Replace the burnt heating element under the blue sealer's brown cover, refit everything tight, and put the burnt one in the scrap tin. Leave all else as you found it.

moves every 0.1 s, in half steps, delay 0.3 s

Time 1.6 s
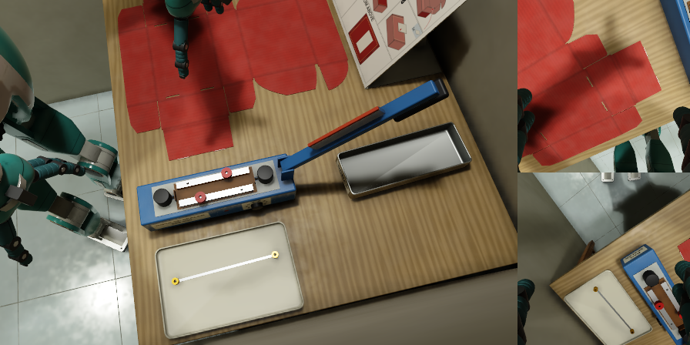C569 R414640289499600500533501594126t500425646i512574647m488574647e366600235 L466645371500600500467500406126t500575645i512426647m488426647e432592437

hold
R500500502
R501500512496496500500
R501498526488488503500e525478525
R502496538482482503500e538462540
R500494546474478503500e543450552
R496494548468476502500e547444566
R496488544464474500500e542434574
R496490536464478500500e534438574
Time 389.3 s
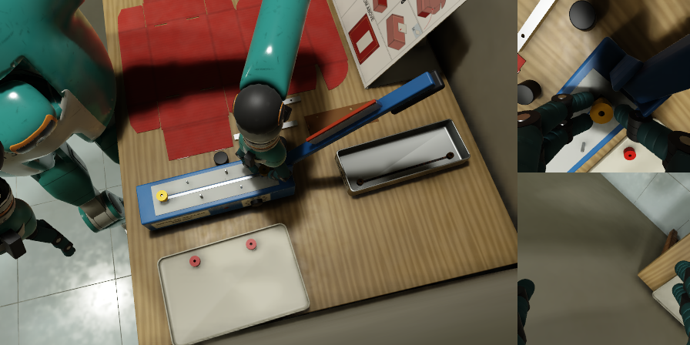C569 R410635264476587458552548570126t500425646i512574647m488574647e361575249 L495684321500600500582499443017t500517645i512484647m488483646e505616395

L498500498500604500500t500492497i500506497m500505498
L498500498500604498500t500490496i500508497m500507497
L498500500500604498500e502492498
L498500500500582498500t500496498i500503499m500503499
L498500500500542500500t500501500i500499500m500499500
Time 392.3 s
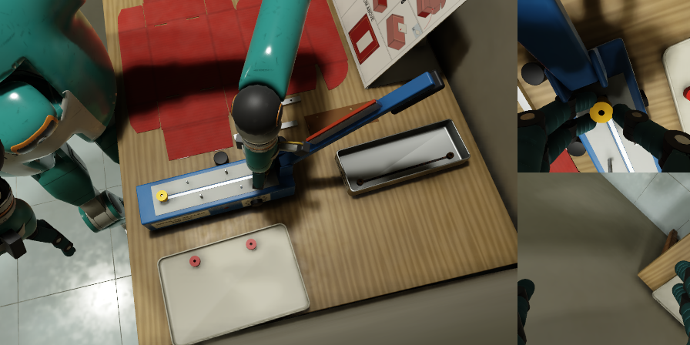C569 R410635264476587458552548570126t500425646i512574647m488574647e361575249 L494684321500600499487499401014t500517646i512485647m488485647e505616394

L502498500498396502500i500498500m500499500
L502500502500396502500m500499500
L502500502500418500500t500494500i500506500m500505500
L500500502500458500500
L500500500500508500500t500494500i500506500m500505500
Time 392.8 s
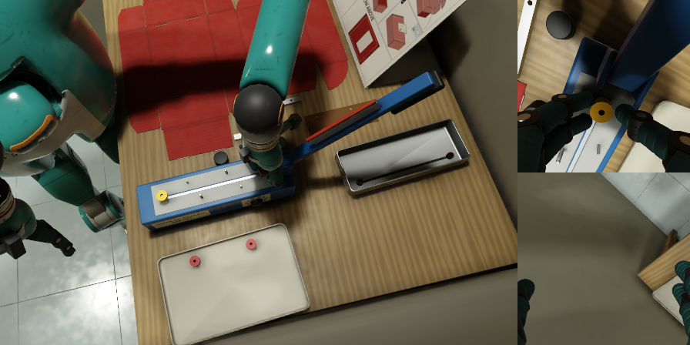C569 R410635264476587458552548570126t500425646i512574647m488574647e361575249 L494684321500600499572500430021t500519646i512482647m488482647e505616395

L500500498500562500500t500497499i500503499m500502499
L498500498500594498500t500493497i500506497m500504498
L498500498500604498500t500489495i500509496m500507497
L498500498502604498500t500488495i500509496m500508497
L496500500502604500500t500488495i500509497m500508497
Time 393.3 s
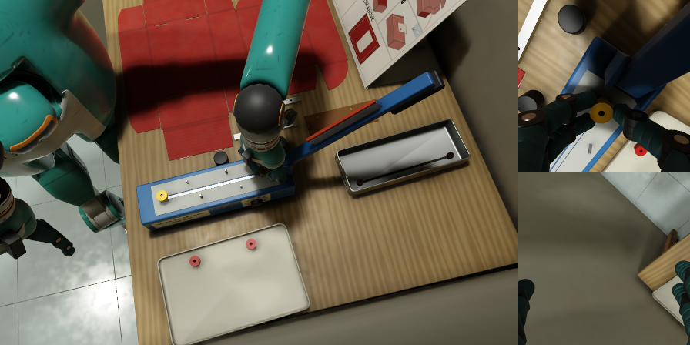C569 R410635264476587458552548570126t500425646i512574647m488574647e361575249 L494684321500600499563499422014t500516646i512485648m488485647e505616395

L496500500500582500500t500494498i500504499m500504499e500492498
L498500500500544500500t500501500i500500501m500499500
L500498500500492500500t500502500i500498500m500498500
L500500500500438500500t500503500i500497499m500497500
L502500500500406500500t500504500i500496499m500496500
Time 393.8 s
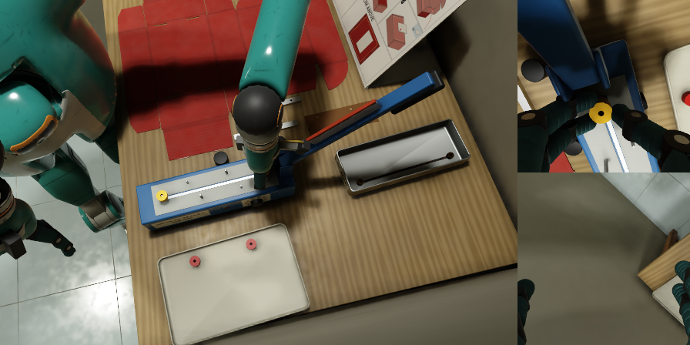C569 R410635264476587458552548570126t500425646i512574647m488574647e361575249 L494684321500600499484499401012t500515646i512486647m488486646e505615394

L502500502498396502500
L502500502498394502500i500498500m500499500
L502500502500396502500
L502500500500418500500t500494500i500505500m500505500
L500500500500456500500i500505500
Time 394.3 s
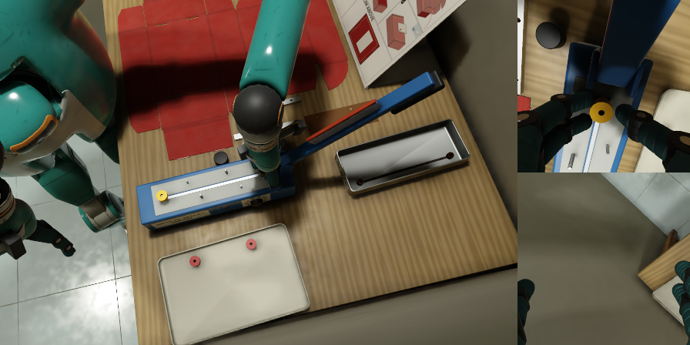C569 R410635264476587458552548570126t500425646i512574647m488574647e361575249 L494684321500600499549499413021t500520646i512482647m488481646e505616395

L498500500500510500500t500494500i500505500m500505500
L498500500500562500500t500498499i500501500m500501500
L498500498500594500500t500494497i500503498m500503498e502492496
L498500498502604498500t500490495i500507497m500505497
L498500500502604498500t500488495i500508497m500507497
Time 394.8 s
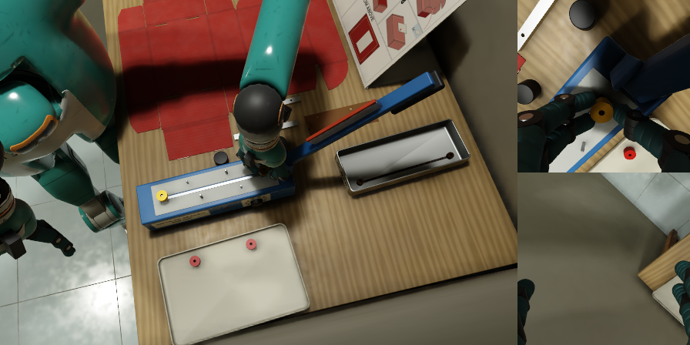C569 R410635264476587458552548570126t500425646i512574647m488574647e361575249 L494684321500600499570499429015t500517646i512484647m488485647e505616395

L498498500500604498500t500493497i500505498m500503499
L498500500500582500500t500497499i500502499m500502500
L498498500500544500500t500501500i500499500m500500501
L500498500500490500500t500502500i500499500m500499500
L502500500500438500500t500503500i500497500m500497500
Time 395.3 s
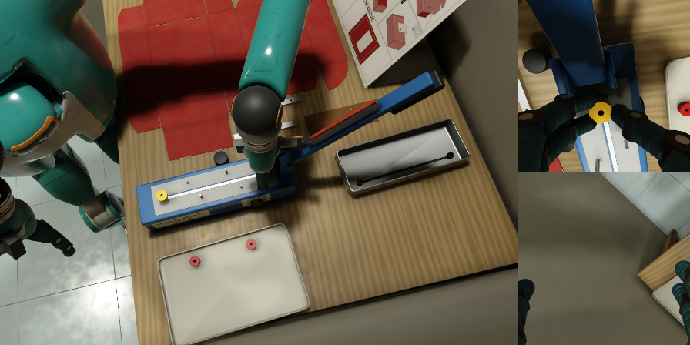C569 R410635264476587458552548570126t500425646i512574647m488574647e361575249 L494684321500600499492499400012t500514645i512485646m488486646e505615394

L502500502500406500500
L502500502498396502500
L502500500498396502500i500499500e498496502
L502500502500396502500t500501500
L502500500500418500500t500496500i500504500m500504500
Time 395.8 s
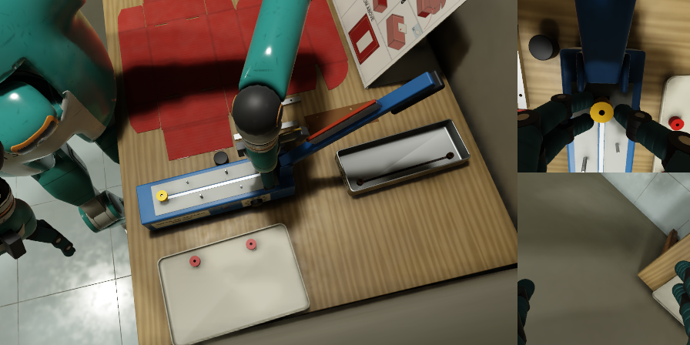C569 R410635264476587458552548570126t500425646i512574647m488574647e361575249 L494684321500600499540499408019t500518645i512482646m488483646e505616395

L500504502500456500500
L500500500500508500500t500495500i500504500m500504500
L498498500500562500500t500501500i500501500m500499500
L498500498500594498500t500496498i500502499m500503499
L498500498500604498500t500492497i500505498m500506498
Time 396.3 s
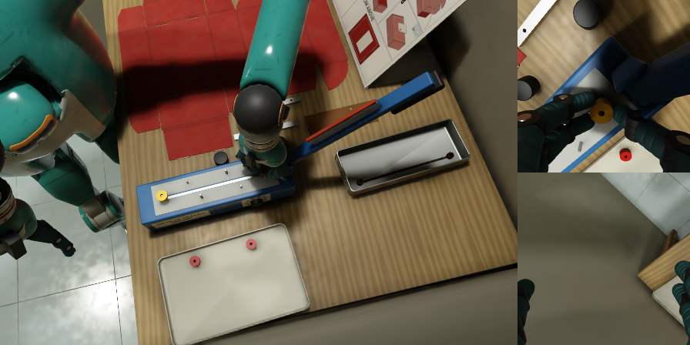C569 R410635264476587458552548570126t500425646i512574647m488574647e361575249 L494684321500600499580499440015t500516646i512484647m488485647e505616395

L498500498502604498500t500489496i500507497m500508497
L498500500502604500500t500492497i500506498m500506498
L498500500500582500500t500496499i500503499m500503499
L498500500500544500500t500501500i500499500m500499500
L500498500500492500500t500502500i500498500m500498500
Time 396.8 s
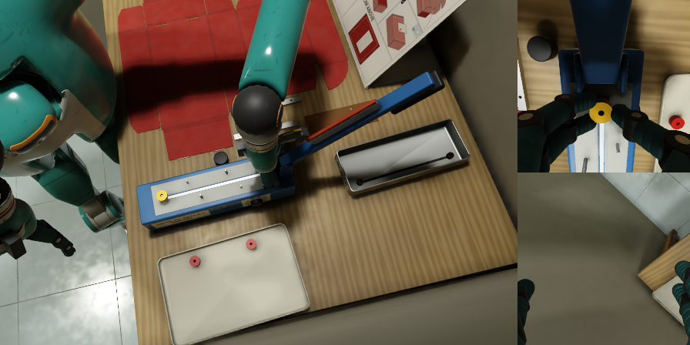C569 R410635264476587458552548570126t500425646i512574647m488574647e361575249 L494684321500600500501500400012t500515645i512486646m488486646e505616394

L500500500500438500500t500503500i500497500m500497500e502494500
L502500500500406500500
L502500502500396502500t500502500i500498500
L504498502498396500500m500499500
L502500502498396500500t500501500m500499500
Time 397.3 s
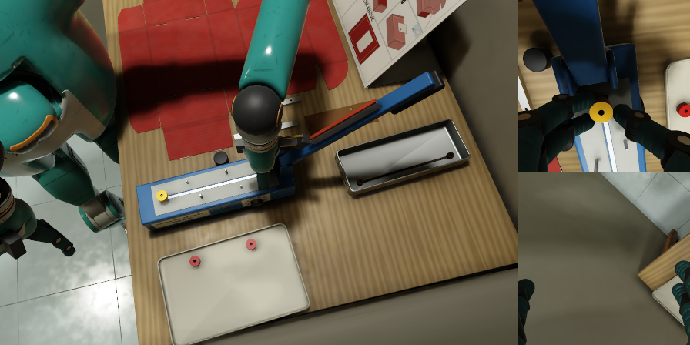C569 R410635264476587458552548571126t500425646i512574647m488574647e361575249 L494684321500600500521500402018t500518645i512483646m488483646e505615394

L500500500500418500500t500495500i500504500m500505500
L500500500500456502500t500495500m500505500
Lt500495500
L500500502500498500500t500498499i500501500m500501499
Lt500494497i500503499m500504498
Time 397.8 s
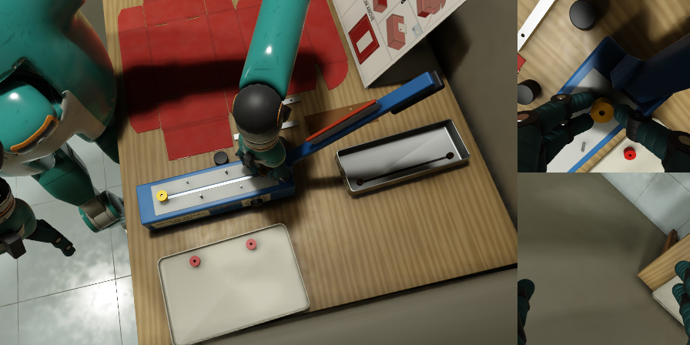C569 R410635264476587458552548570126t500425646i512574647m488574647e361575249 L494684321501600500582499443016t500517646i512483646m488484647e505616395

Lt500490496i500506498m500507497
Lt500489495i500507497m500508497
L500500500500522500500t500489496
L500500500500564500500
L498500498500594498500
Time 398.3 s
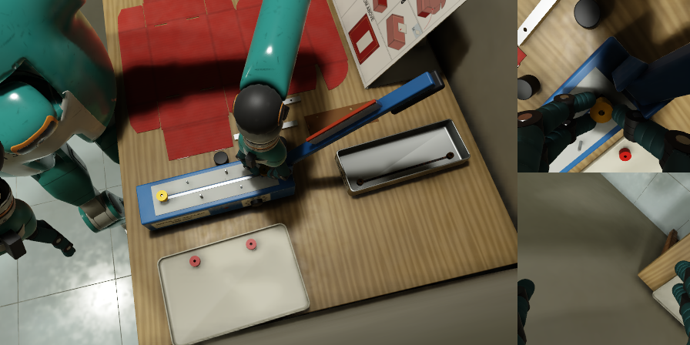C569 R410635264476587458552548570126t500425646i512574647m488574647e361575249 L494684321500600499584499445013t500515645i512485646m488486646e505616395

L498500500502602498500
L496500500502606498500
L496500500500606500500e500490498
L498500500500582500500t500495498i500503499m500504499
L498500500500542500500t500501500i500501500m500499500
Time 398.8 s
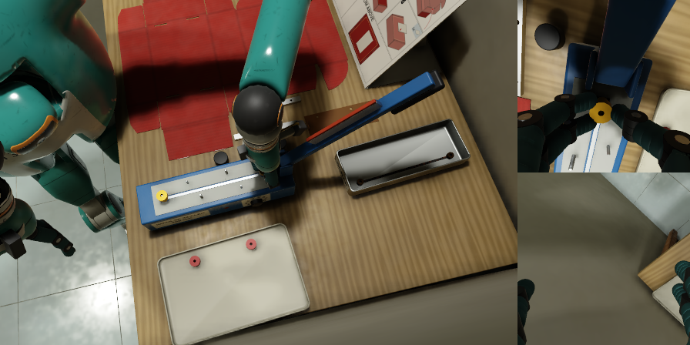C569 R410635264476587458552548570126t500425646i512574647m488574647e361575249 L494684321501600500520500402011t500514645i512486645m488486646e505616394

L500500500500490500500t500502500i500499500m500498500
L502500500500438500500t500503500i500497500m500497500
L502500500500406500500
L502500500498396500500
L502500502498396502500i500500499
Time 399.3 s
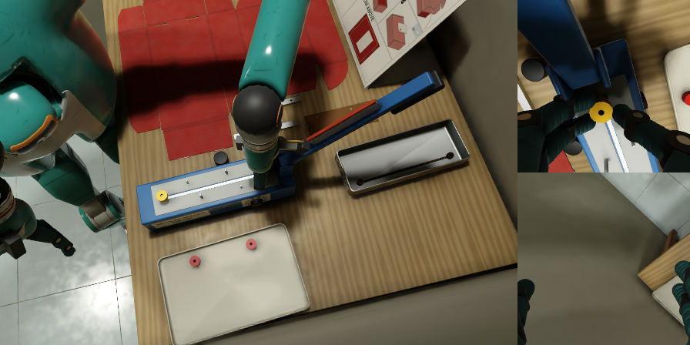C569 R410635264476587458552548570126t500425646i512574647m488574647e361575249 L494684321500600500502500400016t500517645i512484646m488484646e505615394

L502500502500396502500t500501500i500501500m500499500
L502498502500418502500t500496500i500502501m500504500
L500500500500456500500
L500500500500508500500t500496500i500503501
L498500500500562500500t500501500i500504500m500499500
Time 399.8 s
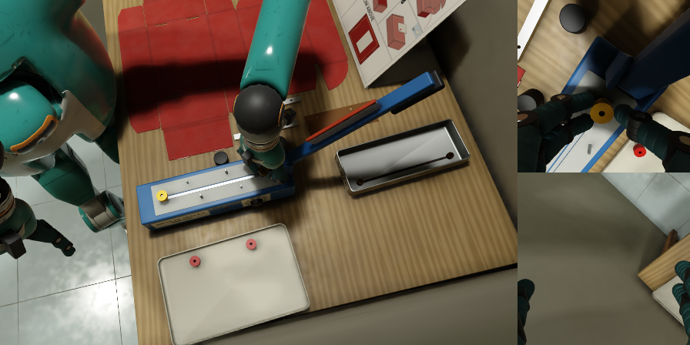C569 R410635264476587458552548570126t500425646i512574647m488574647e361575249 L494684321500600499580500440017t500518645i512483646m488484646e505616395

L498500498500594498500t500497499i500501499m500501499e500492498
L498500498500604498500t500493497i500503498m500504498
L498500498500604498500t500489496i500505498m500508498
L498502500502604500500t500489496i500508498m500508498
L498500502502582500500t500495498i500504499m500503499
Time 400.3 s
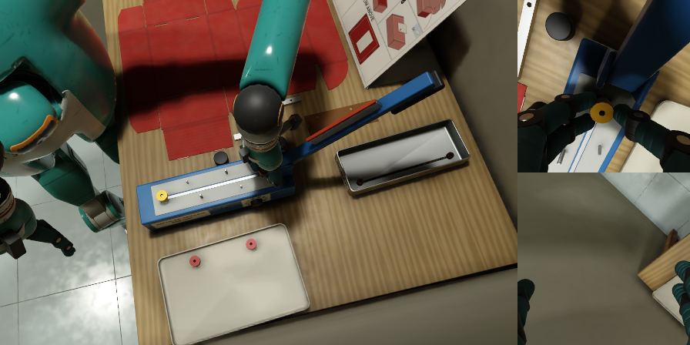C569 R410635264476587458552548570126t500425646i512574647m488574647e361575249 L494684321500600499547499412014t500516645i512485646m488485646e505616395

L498500502500544500500t500501500i500499500m500499500
L500500500500490500500t500503500i500498500m500497500
L502500500500438500500t500503500i500497500m500496500
L502500500500406500500i500497500
L502500500498396500500m500499500
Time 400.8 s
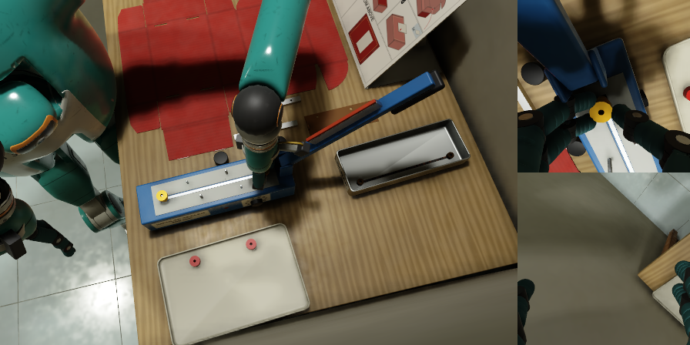C569 R410635264476587458552548570126t500425646i512574647m488574647e361575249 L494684321500600500487500401015t500516645i512484646m488485646e505615394

L502500500498396500500i500499500e500496502
L502500502498396502500t500501500
L502500502500418502500t500496500i500504500m500504500
L500500502500458500500
L500500498500510500500t500496500i500504500m500504500
